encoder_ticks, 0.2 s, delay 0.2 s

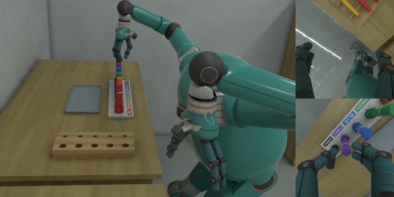R joints -16 98 73 108 109 -111 -20, 362 -460 182, 2 2 -100, 69 72 3, 29, tips 0 -23 145, 12 22 146, -12 23 146. L joints 112 147 -61 119 -59 106 -49, 239 498 215, 0 0 -100, 57 -82 0, 126, tips 0 75 145, 12 -74 147, -12 -74 147. Torso joints 342. Base. Camera 434 1098 653, -12 -91 -40, -99 11 5
1871,3168,2878,3274,3284,783,1818,29,0,-23,145,12,22,146,-12,23,146,3317,3715,1349,3405,1381,3256,1492,126,0,75,145,12,-74,147,-12,-74,147,342,0,0,2048

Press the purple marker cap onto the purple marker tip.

1636,3176,3181,3323,3366,737,1725,40,0,-28,145,12,27,146,-12,27,146,3318,3715,1351,3403,1382,3258,1492,126,0,75,145,12,-74,147,-12,-74,147,341,0,0,2048
